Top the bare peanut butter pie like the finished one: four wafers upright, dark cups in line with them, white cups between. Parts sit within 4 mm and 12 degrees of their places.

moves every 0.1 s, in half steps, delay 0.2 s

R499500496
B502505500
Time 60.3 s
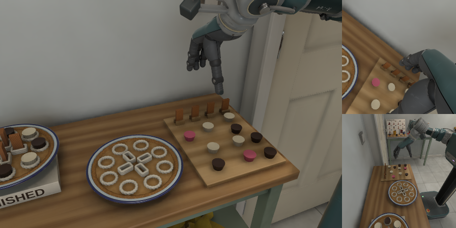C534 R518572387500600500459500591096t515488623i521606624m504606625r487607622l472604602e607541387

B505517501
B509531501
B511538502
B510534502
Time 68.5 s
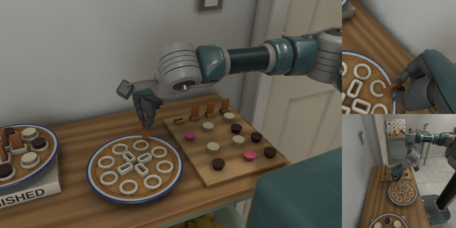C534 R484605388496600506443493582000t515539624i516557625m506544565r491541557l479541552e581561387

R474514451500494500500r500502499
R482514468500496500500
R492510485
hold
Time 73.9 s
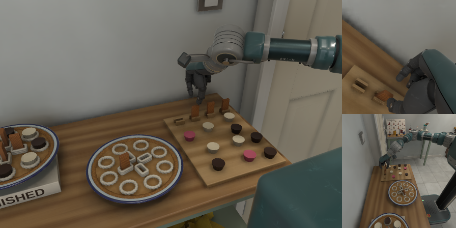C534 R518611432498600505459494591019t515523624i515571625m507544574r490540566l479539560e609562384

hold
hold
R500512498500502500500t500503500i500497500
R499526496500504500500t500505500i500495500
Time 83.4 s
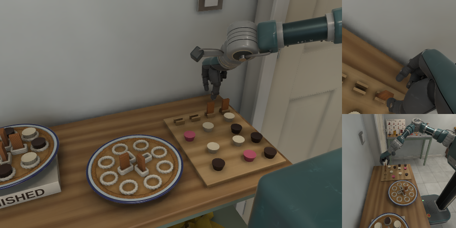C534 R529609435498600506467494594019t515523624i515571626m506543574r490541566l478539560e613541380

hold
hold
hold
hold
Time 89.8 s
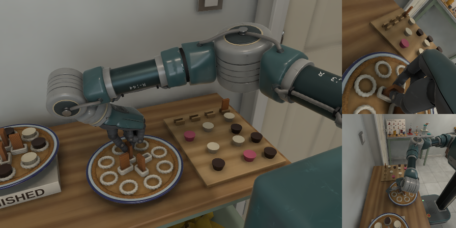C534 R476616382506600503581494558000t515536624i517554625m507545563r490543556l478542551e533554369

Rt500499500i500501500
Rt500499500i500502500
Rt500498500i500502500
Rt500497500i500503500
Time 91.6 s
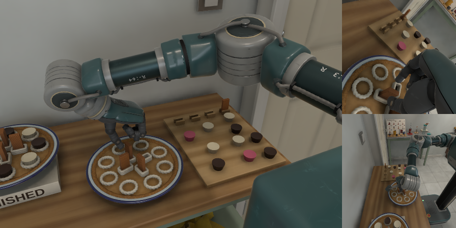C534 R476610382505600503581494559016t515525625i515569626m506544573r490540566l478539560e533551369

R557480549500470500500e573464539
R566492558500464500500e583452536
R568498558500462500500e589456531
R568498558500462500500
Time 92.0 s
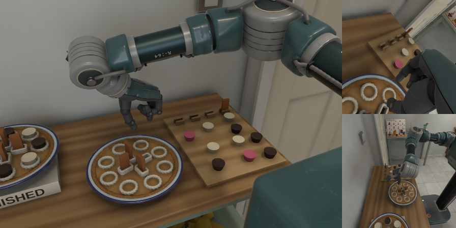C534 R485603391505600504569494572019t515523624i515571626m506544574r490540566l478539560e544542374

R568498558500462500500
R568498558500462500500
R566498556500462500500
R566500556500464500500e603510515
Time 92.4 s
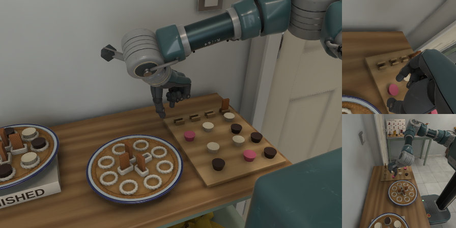C534 R500603404503600505545494589019t515523624i515571626m506544574r490540566l478539560e564534381

R566500556500464500500e604514509
R566502558502462500500
R566502558502462500500
R568504556500462500500
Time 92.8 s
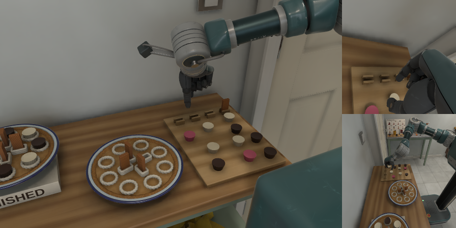C534 R513603415501600505522495597019t515523624i515571626m506544574r490540566l478539560e587535384

R568506556500462500500
R566512556500462500500
R564518556500462500500
R559524551502466500500
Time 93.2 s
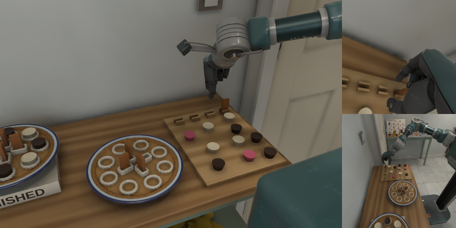C534 R529604430500600506489494599019t515523624i515571626m506544574r490540566l478539560e609538381

R547528540502470500500
R531530524500476500500
R516528512500482500500
R506520503502490500500
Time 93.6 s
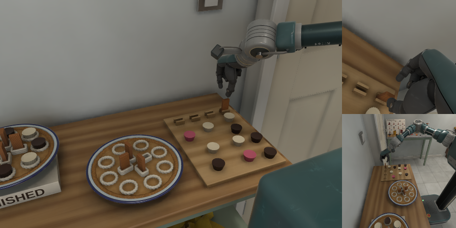C534 R541610441498600505465494594019t515523624i515571626m506544574r490540566l478539560e622544378

hold
hold
hold
hold
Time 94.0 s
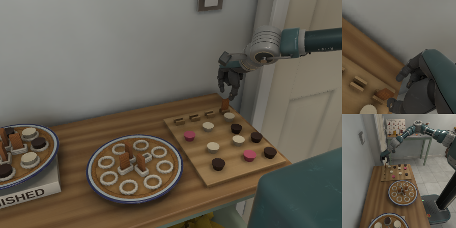C534 R542613442498600506459494591019t515523624i515571626m506544574r490540566l478539560e624546377

hold
R498498496
hold
R496498497
R498498496
hold
R499500496t501503500i500497500
R499512496498502500500t501505500i500495500
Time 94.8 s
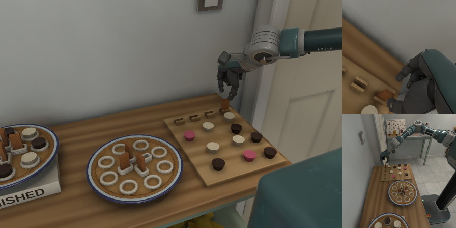C534 R542613442498600506460494591019t515523624i515571626m506544574r490540566l478539560e624546377

R499524496498504500500i500494500
R499528496t500504500i500494500
R499526496t500503500i500494500
R500518498t499503500i500494500e494500503
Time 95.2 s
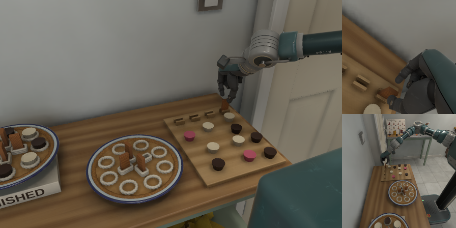C534 R542617442498600505461494592012t515528624i515566626m506544574r490540566l478539560e623547377

R500510498t500503500i501494500e494500503
Rt500503500i501494500
R499500496t500504500
Rt500504500
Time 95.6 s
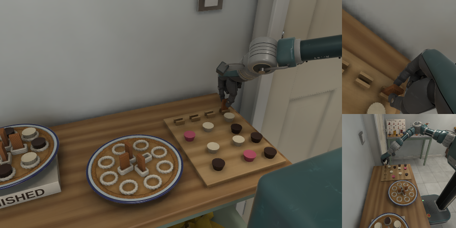C534 R542620442498600505461494592005t515531624i516558626m506544574r490540566l478539560e622548378

Rt500504500
R500494498t500504500
R500470498t500502499i500494498r500500499
R495444495t500506498i501490497m500500498r500500497l501500498
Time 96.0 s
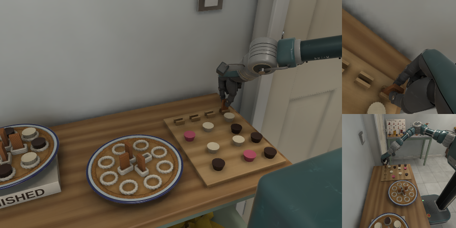C534 R542620442498600505461494592000t515535624i516556626m506544574r490540566l478539560e622548378

R481434478500498500500t501508497i502488496m500500497
R465442460500494500500t501510497m500500497r500500497l501500497
R447462444500492500500m500500497r500500497
R435482432500492500500m500500497r500500497l501500498e473482509
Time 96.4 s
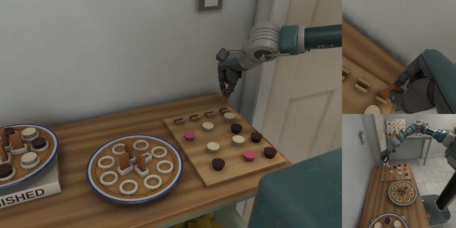C534 R540609439498600505460494592000t515535624i516553625m506544572r490540564l479539558e623545377

R428494424500490500500m500500497r500500497l500500498
R428496422500490500500
R430498422500490500500m500500497r500501497l500500498
R428498422500490500500
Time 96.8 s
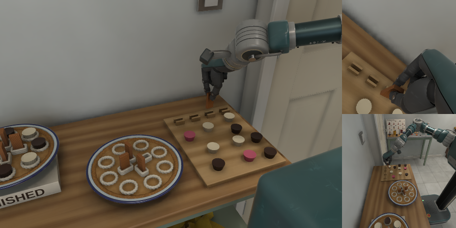C534 R526606425497600505454494589000t515535624i517553625m506544568r490540560l479540555e618541379

R428498422500488500500i501491497m500500497r500501498l500501498e443486513
R428500422498488500500
R430500424500490500500t501509497i501492497m500501497r500501498l500501498
R430502422500490500500t501508498
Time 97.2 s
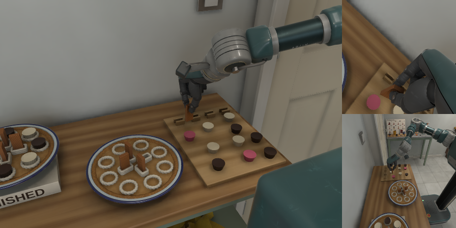C534 R510606408497600505447494584000t515535624i516553626m506544565r490541558l478540553e608538382

R428504422500490500500t501507498i501493497r500501499l500501499
R430506424500490500500r499502499
R437508433500490500500t501508497
R449510444500492500500t502510497i502491497
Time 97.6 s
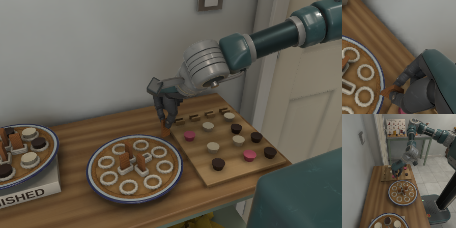C534 R495606392497600505441494580000t515535624i516553625m506545563r490542556l478541551e593537384

R465512460500494500500
R479514474t502511497i502489496
R490508487
hold
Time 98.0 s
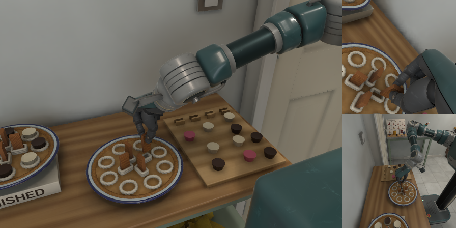C534 R485609381497600504436495577000t515536624i517554626m506545563r490543556l478542551e580538385

hold
R498506498500508500500t501509497i501490496e492496499
R496514501502514500500
R496520499502510500500
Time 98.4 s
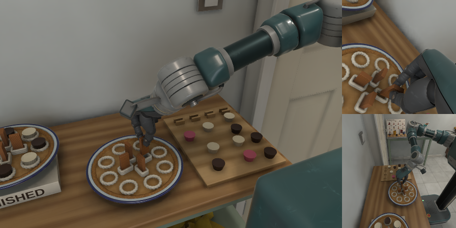C534 R485610381497600504437495577000t515536624i517554625m506545563r490543556l478542551e578539385

R500524498502504500500
R502520498t502511497
R500514498
hold
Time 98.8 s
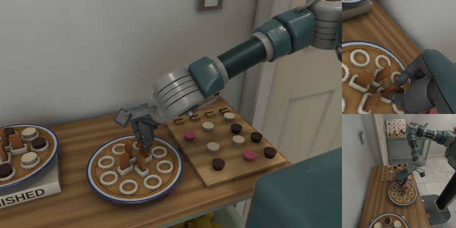C534 R484614381497600505442494581000t515535624i516553625m506545563r490543556l478542551e575540385

hold
R499500496
hold
Rt501509497
hold
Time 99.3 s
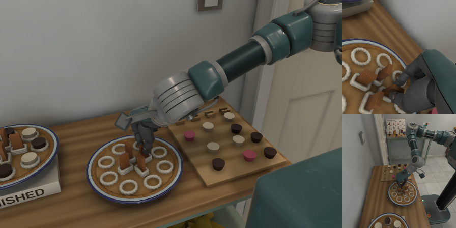C534 R484616381497600506442494581000t515536624i516554625m506545563r490543556l478542551e575541385

Rt501505499i501495499
R498500498t500501500i500501500
Rt500499500
Rt500498500i500501500
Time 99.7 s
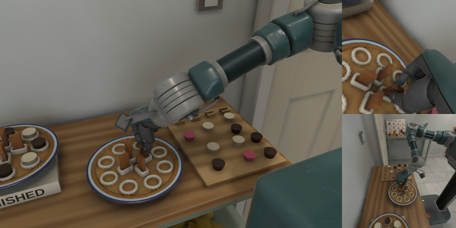C534 R484616381497600506442494581000t515535624i516554626m506545563r490543556l478542551e574542385

Rt500498500i499502500
R500500498t500497500i499503500
Rt500495500i499508500m500499504r500498504l501498502
Rt500496500l501497503
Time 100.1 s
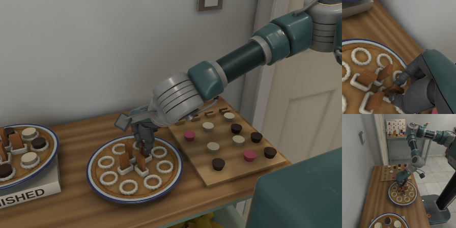C534 R484616381497600506442494581002t515533624i516556626m506545563r490543556l478542551e574542385

Rt500499500m500499508r500498507l501498505
Rm500500505r500500504
Rm500501504r500500504l501500503
Rm500500502l500500502
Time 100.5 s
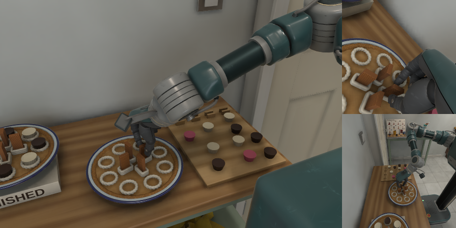C534 R484616381497600506442494581009t515529624i515563626m506544568r490541560l479539554e574542385

Rm500500503r500500502l500500502
Rr500500502l500500502
Rm500500502
R499488496t501495500i500505500r500499501
R499468496t501489500i500510500
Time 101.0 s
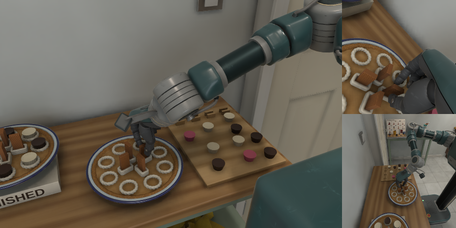C534 R484616381497600506442494581009t515530624i515564626m506544573r490541565l478539559e574542385

R513452504t500485500i500515500
R535448518
R561460533498502500500
R582478544498502498500
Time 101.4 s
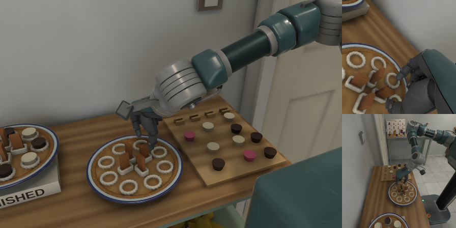C534 R486609382497600506442494581027t515518624i515576626m506544574r490540566l479539559e577538384

R593492551
R595498552498500498500
R595498550
R595500550e603510471
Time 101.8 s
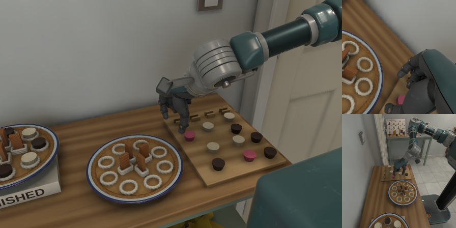C534 R505605392497600505443495582033t515514624i515580626m506544574r490540566l479539559e597536383

R595504550e596512466
R595510550500502498500
R593520549498502498500
R589532547
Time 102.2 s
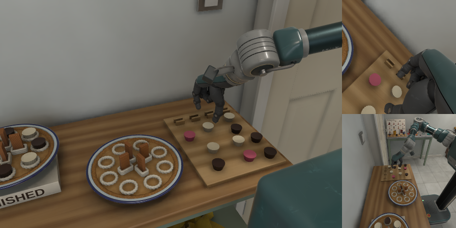C534 R526605404498600504443495582033t515514624i515580626m506544574r490540566l479539559e620539377

R576544541
R556556529500500498500
R532554516
R513544506e504512499
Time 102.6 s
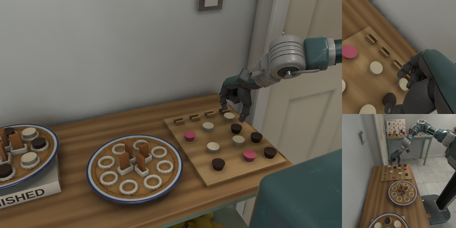C534 R544613414498600503443497582033t515514624i515580626m506544574r490540566l479539559e635546370

R504526499e496502502
R500508498e502504500
R499500496e500504500
hold
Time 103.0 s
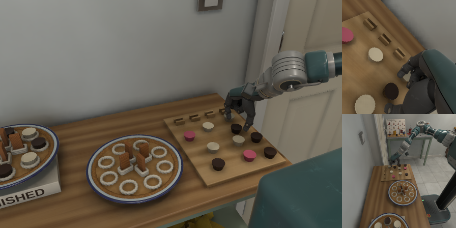C534 R547621416499600503443497582033t515514624i515580626m506544574r490540566l479539559e637549369

hold
R498508502t500506500i500495500
R499520504
R500524502i500494500
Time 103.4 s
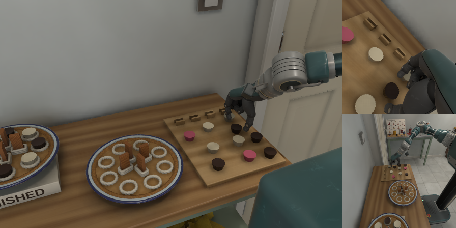C534 R547621416499600503443497582032t515514624i515580626m506544574r490540566l479539559e637549369

R500518500t500504500i500494500
R500512498t500504500i500494500
R498506498t500504500i500493500
Rt500504500i500493500
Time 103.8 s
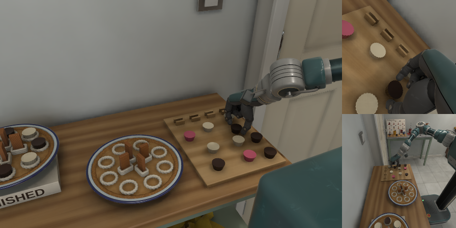C534 R547626417499600503443497582022t515521624i515572626m506544574r490540566l479539559e636551370

Rt500504500i500493500
Rt500501500i500497499
R499500496t500505499i500494498m500500499
R499498496t501510498i501490497m500500497r500500497l501501498
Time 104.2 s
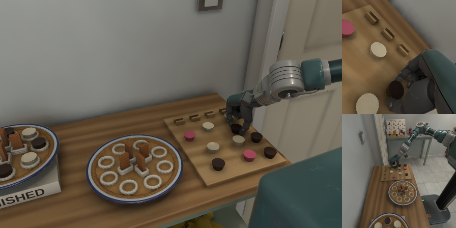C534 R547627417499600503443497582016t515524625i515566626m506544574r490540566l479539559e636551370

R498486496500502500500t501513497i502489497
R493472495500504500500i502489497m500500497r500500497l501500497
R478462487500508500500t501513497i502488497m500500497r500500497l501500498
R459456477500512500500m500500497l500500498
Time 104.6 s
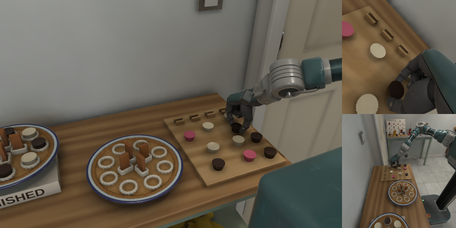C534 R547626417498600503444497583015t515524624i515565625m506544572r490540564l479540558e636551370

R435462464500516500500m500500497r500500497l500500498e451474528
R418472456500518500500
R409482451502518500500m500500497r500501497l500501498
R407490449500520500500
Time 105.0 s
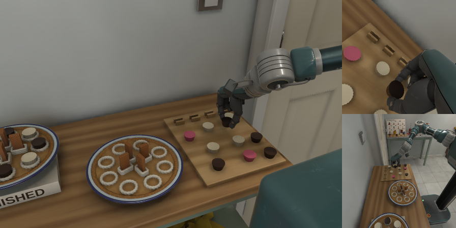C534 R536617411498600502452497588014t515525624i516565626m507544568r490540560l479539555e630547374

R409498447500520500500t500512497m500500497r500501498l500501498
R409498447500520500500
R409500447500520500500e380494521
R411502451502518500500m500501498r500501499l500501499
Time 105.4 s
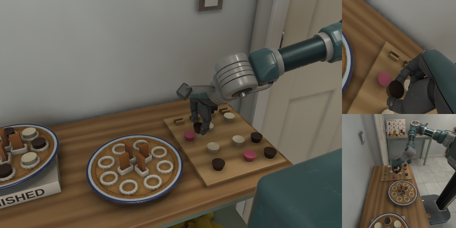C534 R517616401499600503466497594014t515525624i516565626m507544565r490541558l478541552e608544383

R420504456502516500500
R434504460500514500500
R452504472500510500500r499501499
R469508482500506500500
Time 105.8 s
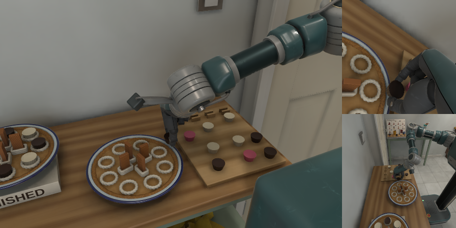C534 R500616392500600503478497597014t515525624i516565626m507545563r490542557l478542551e583544386

R487506490500504500500
hold
hold
hold
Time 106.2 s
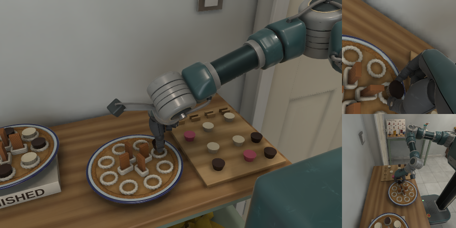C534 R493618388500600503484497599015t515525624i516565626m507545562r489542556l478542551e573545385

R498498498
R498502498
R498510498
R500516498
R500516498500500502500
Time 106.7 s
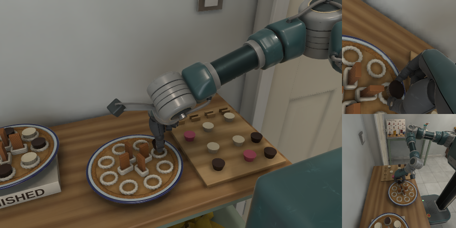C534 R493618388500600503483497599015t515525624i516565626m507545562r489542556l478542551e573545385

R500514498
R500510498
R500506498
Rt501511497
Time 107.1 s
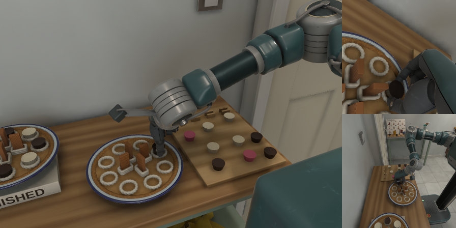C534 R493621388499600503483497599015t515525624i516565626m507545562r489542556l478542551e573547386

hold
hold
hold
hold
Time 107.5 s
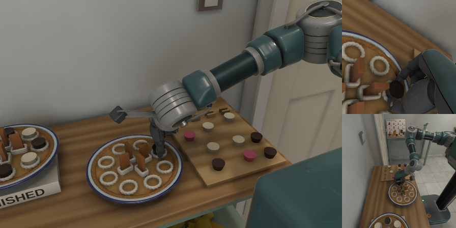C534 R493622388499600503483497599015t515525624i516565626m507545562r489542556l478542551e573548386

hold
R500500498
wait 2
Rt501506499i501494498
Rt499500500i500499500
Rt500499500i500501500
Rt500498500i500501500
Rt500498500i500502500
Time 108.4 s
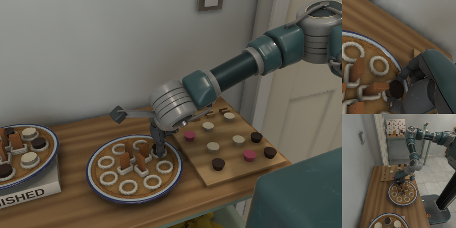C534 R493622388499600503483497599016t515524624i516566626m507545562r489542556l478542551e573548386

Rt500497500i500502500
Rt500494500i500507499m500499504r500500503l501498502
Rt500493500m500499506r500499504l500499503
Rt500496501i500504500m500500507r501497504l501498506
R499500496t500501500m500500506r500499505
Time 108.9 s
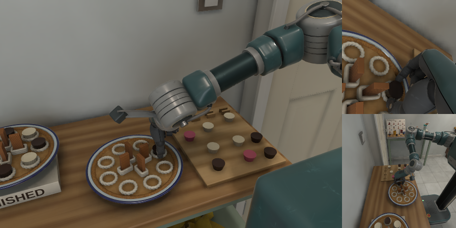C534 R493622388499600503484497599021t515521624i516570626m507545563r489542557l478541552e573548386

Rt500504500m500500505r500499505l500500503
Rt500503500m500499504r500500504l500500502
hold
Rr500500502l501500501
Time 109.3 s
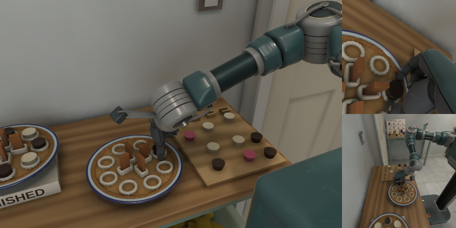C534 R493622388499600503483497599025t515519624i515574626m507544572r490540563l478539557e573548386

Rr500500501l501500501
R498492498t500494500i500506500
R498478498
R510468501
R531466506
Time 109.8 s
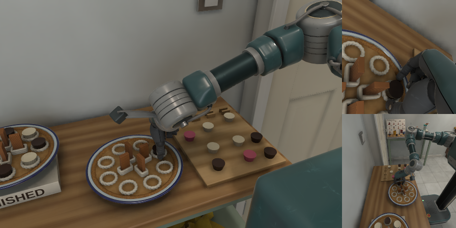C534 R493622388499600503483497599025t515519624i515575626m507543574r490540566l479539559e573548386

R556470513
R579476520
R592484525500500498500
R596492526
